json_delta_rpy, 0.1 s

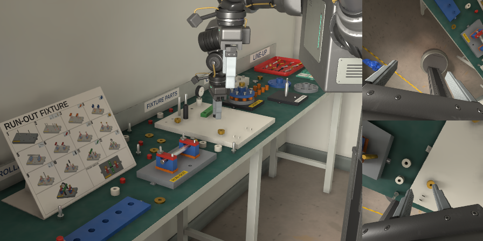R 389 -332 95, 0 0 -100, 15 -99 0, 44. L 400 330 442, 0 0 -100, 0 -100 0, 110. Base. Camera 487 1482 781, 2 -93 -37, -100 -2 0

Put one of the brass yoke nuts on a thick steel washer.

{"right": {"position": {"x": -4.8, "y": -6.0, "z": -5.9}, "rotation": {"roll": 0.0, "pitch": 0.1, "yaw": 4.3}}}
